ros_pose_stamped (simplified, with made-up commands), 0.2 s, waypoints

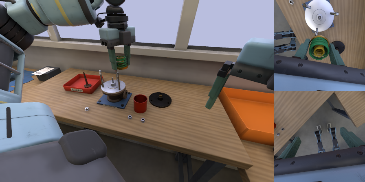R 432 17 207, 0 0 -100, 0 -100 0, 110. L 439 390 198, 0 -1 -100, 100 0 0, 52. Camera 202 63 358, 57 58 -58, 71 -70 0
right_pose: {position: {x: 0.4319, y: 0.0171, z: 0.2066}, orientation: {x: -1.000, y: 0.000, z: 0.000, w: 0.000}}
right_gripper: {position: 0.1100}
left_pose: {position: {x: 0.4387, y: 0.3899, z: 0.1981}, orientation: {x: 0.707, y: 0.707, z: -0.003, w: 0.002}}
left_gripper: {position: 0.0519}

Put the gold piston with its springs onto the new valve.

right_pose: {position: {x: 0.4317, y: 0.0165, z: 0.2068}, orientation: {x: -1.000, y: -0.001, z: 0.000, w: 0.000}}
left_pose: {position: {x: 0.4292, y: 0.4303, z: 0.1969}, orientation: {x: 0.710, y: 0.704, z: -0.002, w: -0.002}}
left_gripper: {position: 0.0419}
